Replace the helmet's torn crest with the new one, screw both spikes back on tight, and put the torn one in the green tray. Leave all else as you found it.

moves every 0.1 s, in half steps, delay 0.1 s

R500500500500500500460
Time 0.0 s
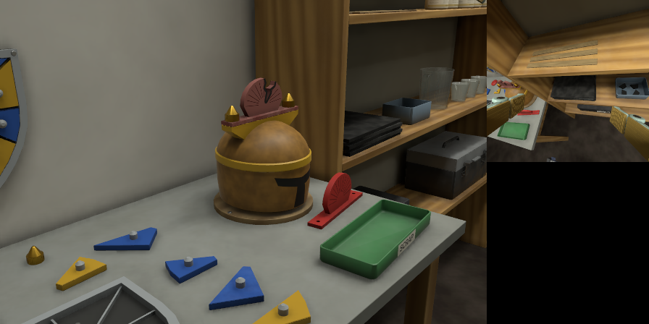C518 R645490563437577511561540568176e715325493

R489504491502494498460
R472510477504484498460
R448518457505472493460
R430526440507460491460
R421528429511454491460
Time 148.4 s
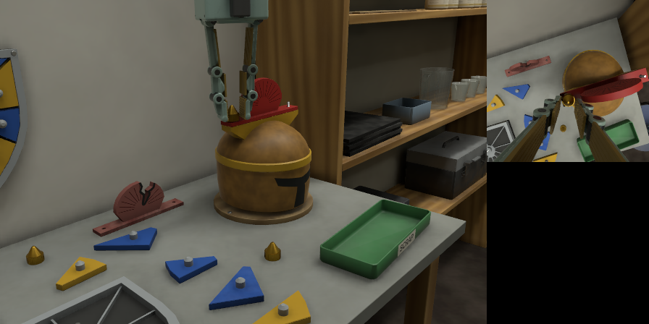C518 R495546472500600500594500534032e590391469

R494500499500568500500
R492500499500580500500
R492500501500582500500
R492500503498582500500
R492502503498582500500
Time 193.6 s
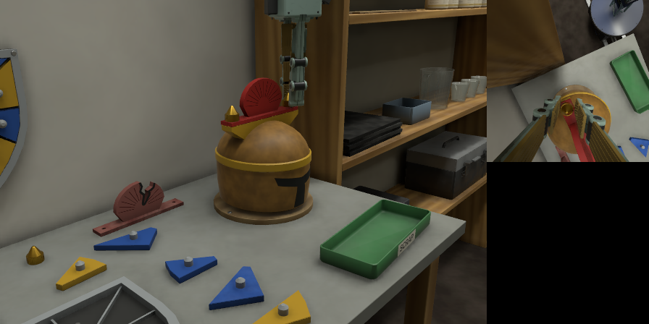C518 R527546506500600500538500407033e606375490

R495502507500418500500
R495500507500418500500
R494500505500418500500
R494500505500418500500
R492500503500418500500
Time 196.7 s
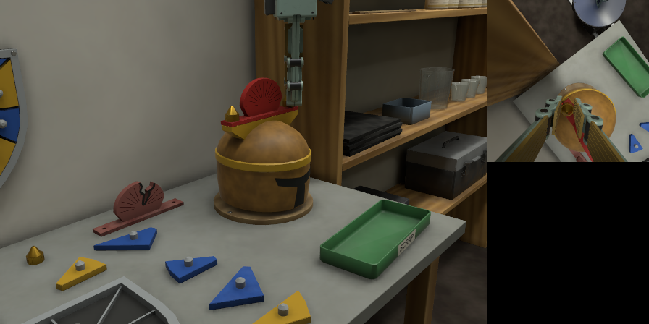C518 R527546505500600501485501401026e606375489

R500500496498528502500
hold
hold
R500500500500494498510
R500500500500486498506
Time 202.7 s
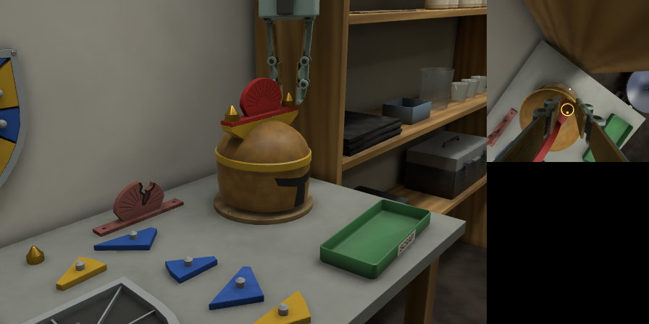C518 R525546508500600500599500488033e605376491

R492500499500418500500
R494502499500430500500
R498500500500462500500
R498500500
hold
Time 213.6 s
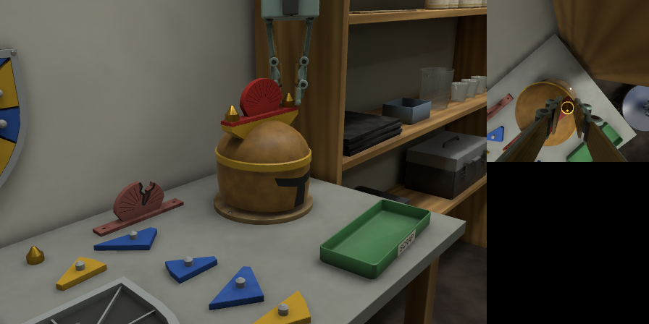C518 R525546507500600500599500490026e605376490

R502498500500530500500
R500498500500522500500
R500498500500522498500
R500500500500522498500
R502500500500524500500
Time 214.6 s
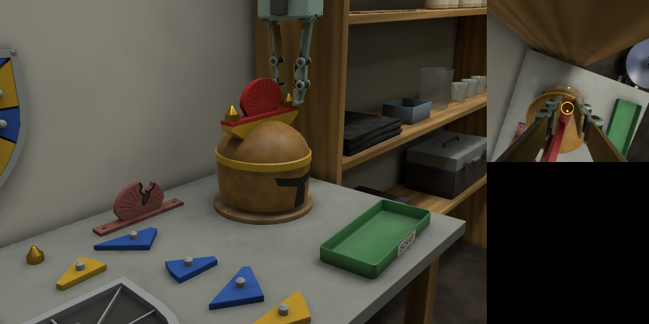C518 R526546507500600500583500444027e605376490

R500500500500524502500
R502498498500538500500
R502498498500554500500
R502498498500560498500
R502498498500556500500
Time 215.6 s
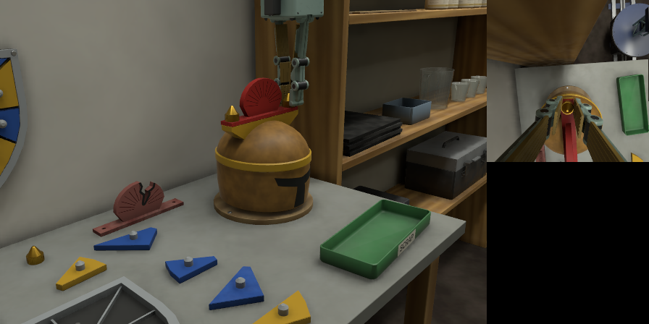C518 R526546506500600500555500416025e605376490

R500500498500524500500
R500500498502546500500
R500500496502560500500
R502500496500562500500
R502500498500560500500
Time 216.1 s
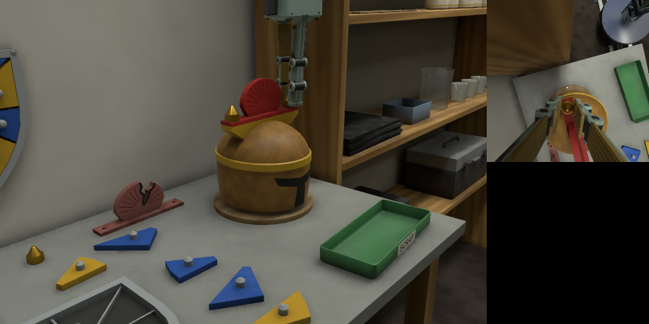C518 R526546506500600501532501405027e605375489

R502500498498554500500
R500500498500534500500
hold
R500500500500502500500
hold
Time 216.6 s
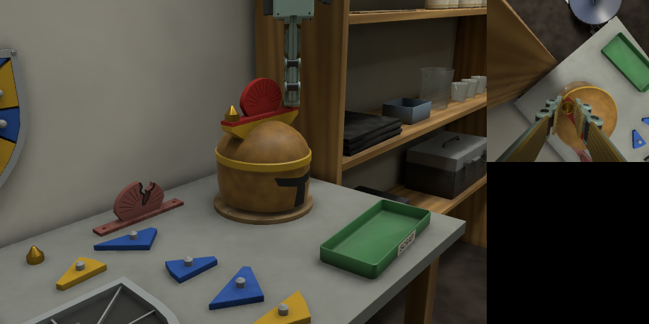C518 R526546505500600500495500400025e605375489

hold
R500500500500498500514
hold
hold
hold
hold
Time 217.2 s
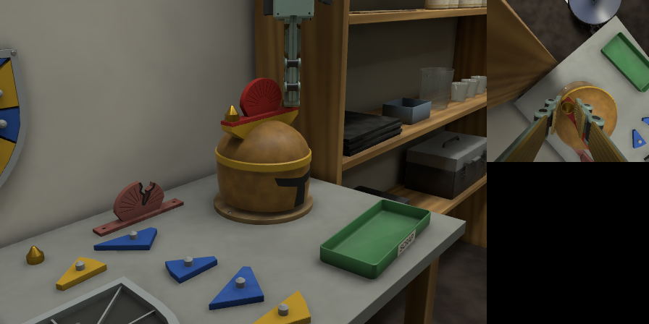C518 R526546505500600500495500400040e605375489

hold
R500496500
R500476500
R500448500
R500414500
R496396498500504500500
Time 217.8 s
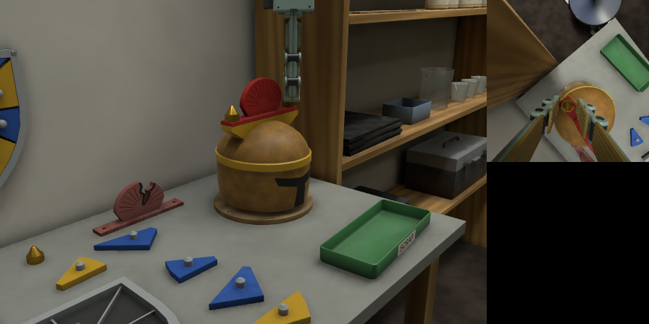C518 R526539505499600500495500400039e610370488

R477402490496518500500
R458426482490534501500
R437466474486550503500
R427496471482558504500
R421510467480562504500
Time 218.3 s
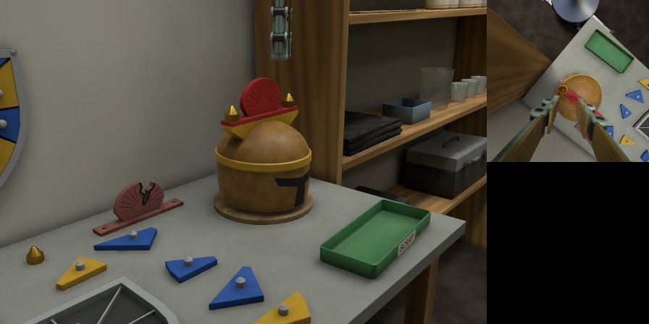C518 R519520502497600496473495404040e614366487

R421514469480562506500
R423512469480564506500
R421514471478564504500
R421520473478562504500
R423520473476562504500
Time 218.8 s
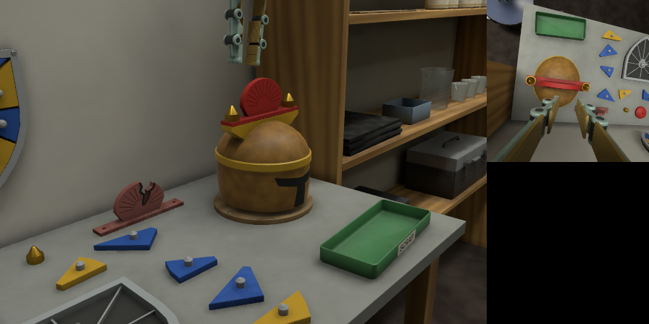C518 R497523493489598482422480440040e603378489

R423520471476562502500
R421524475474562500500
R421528475474560500500
R424530477474560500500
R424532477472560499500
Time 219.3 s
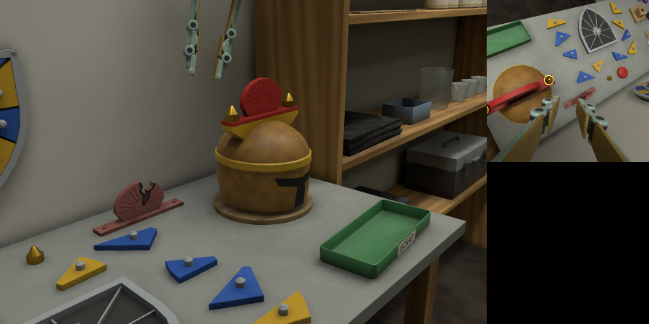C518 R479528487480594473404476488040e595388491

R424534479470560497500
R426536481470558497500
R426538481470558497500
R428552483468558497500
R432572484468554497500
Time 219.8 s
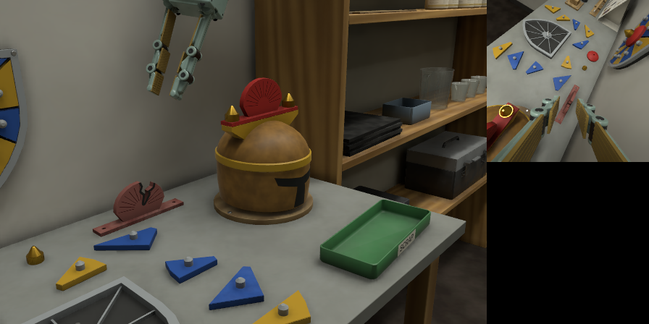C518 R459537482469588464411487544040e586402492

R449600489476540498500
R467622493486526499500
R484628497492514503500
R494614501
R500584502
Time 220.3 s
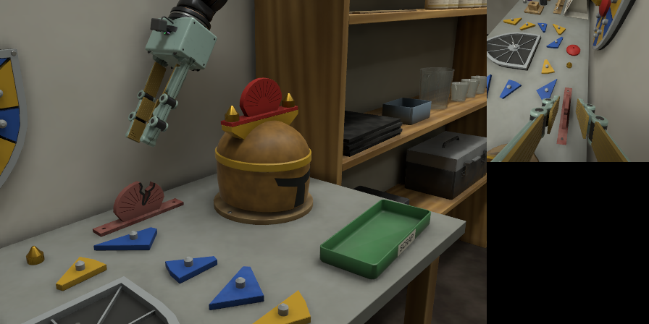C518 R448562479461583459429501570040e575424494

R502556500
R502528500
hold
hold
R500500500
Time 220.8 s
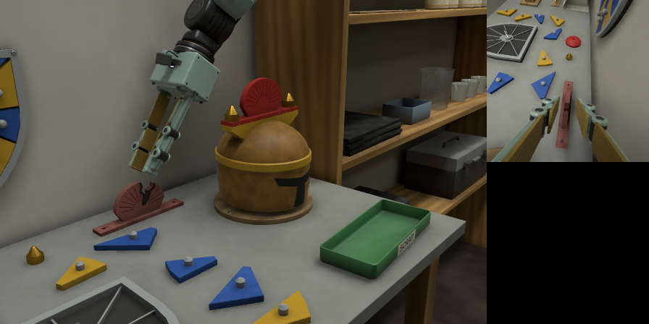C518 R448575479459582459429500571040e572432495

R498504500500500500496
R495518494
R491534491
R487554485
R484564483502498500500
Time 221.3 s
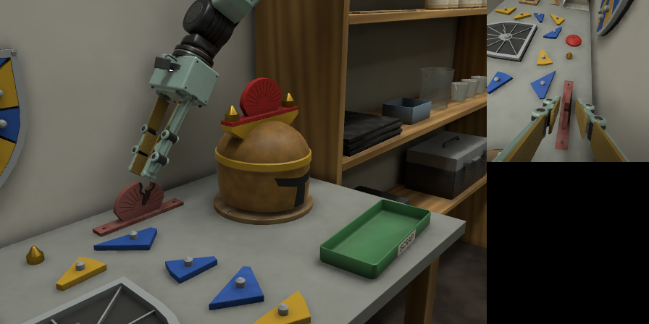C518 R447578478460582459429500571036e571435495

R484558483
R487548485500500502500
R491534491
R491528493
R496514496
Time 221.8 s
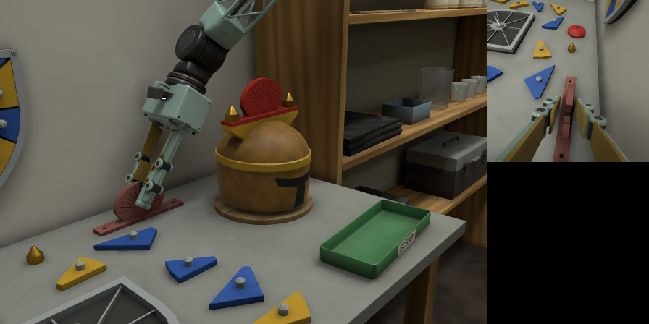C518 R443593474461582459428500570036e567449493

hold
hold
R500500500
hold
hold
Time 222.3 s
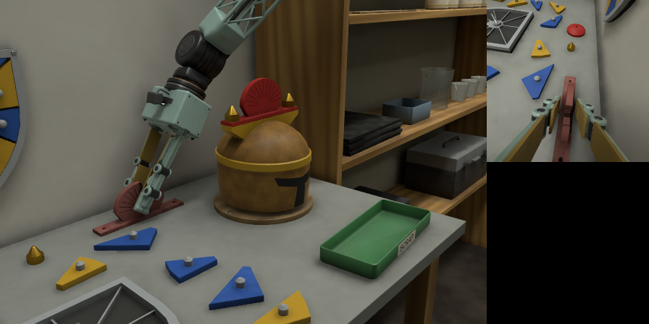C518 R443594474460582459428500570036e566450492

R500498500500500500471
hold
hold
hold
hold
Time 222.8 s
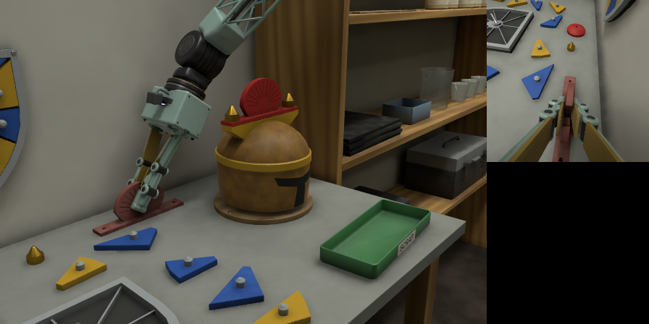C518 R443594474460582459428500570011e567450492

hold
R500488500
R500464500
R500428500
R502398498
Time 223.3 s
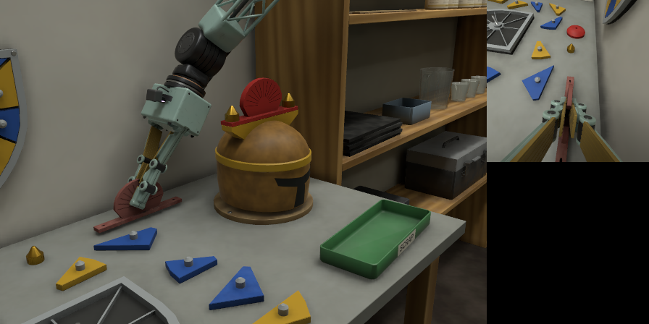C518 R443591474460582459429500570007e567447492

R507378491
R516368478
R530374457
R546388433
R562416412
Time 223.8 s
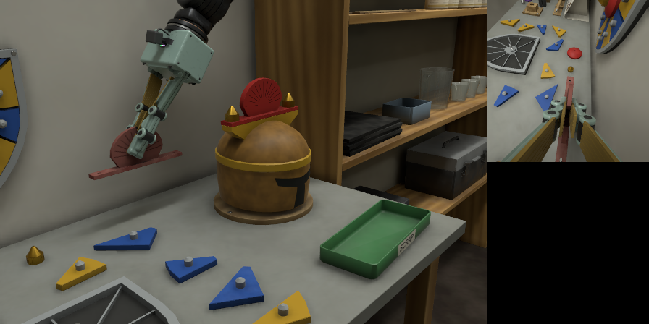C518 R448558468459582460429499570007e577415486

R575444399
R589464395
R601478402
R615486419500496496500
R626494434500494496500
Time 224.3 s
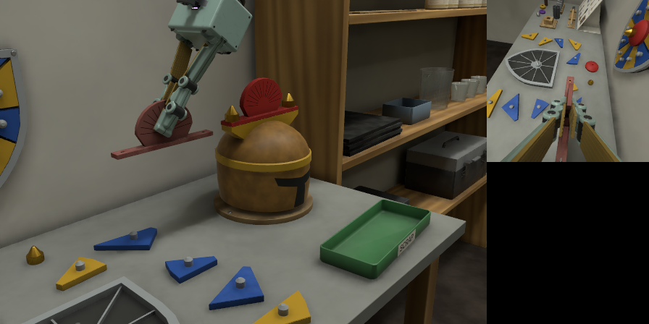C518 R470546443458582460429498571007e590391471

R634502453498494496500
R640506469498492496500
R641512483
R642516489497492494500
R642522493497492494500
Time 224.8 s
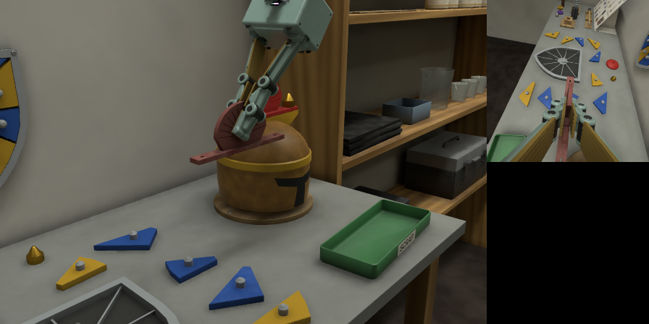C518 R505546435458581459427497569007e603376468

R642528497499492494500
R639538501499492494500
R635552506
R622570513
R610590518
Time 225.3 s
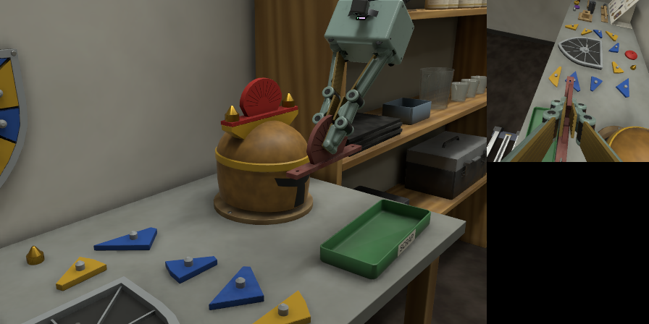C518 R541555436460581458425497566007e605374471

R590600522499496494500
R572600523
R550584517
R523564510
R508540503
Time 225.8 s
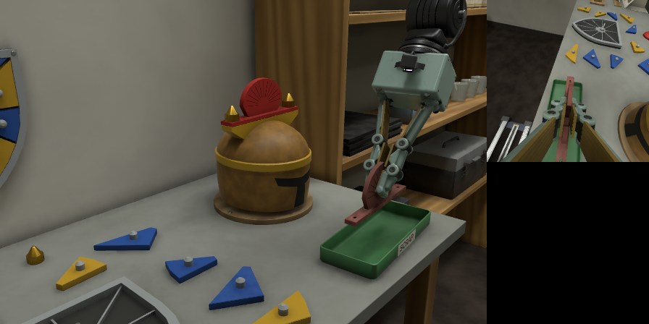C518 R560579441462582457424499565007e590393478

R502518498
hold
hold
hold
R502516504
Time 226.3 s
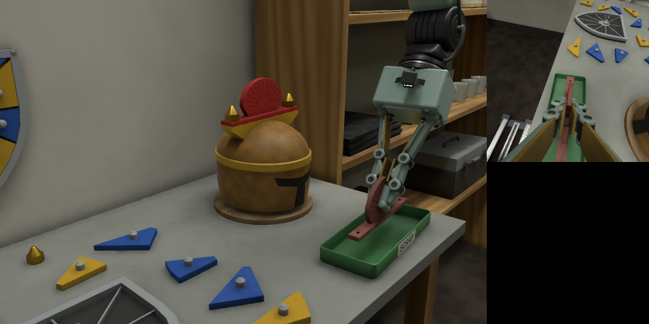C518 R560582441463582457424500565007e588395478

R505534506
R503544506
R502540504
R502532502
R500524500500498500500
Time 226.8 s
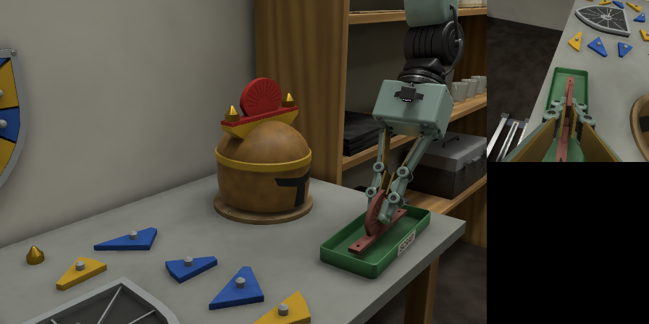C518 R561591442463582457424500565007e582405479

R500512500
R502504500500500500500
R502500500
hold
R500500500500500500537
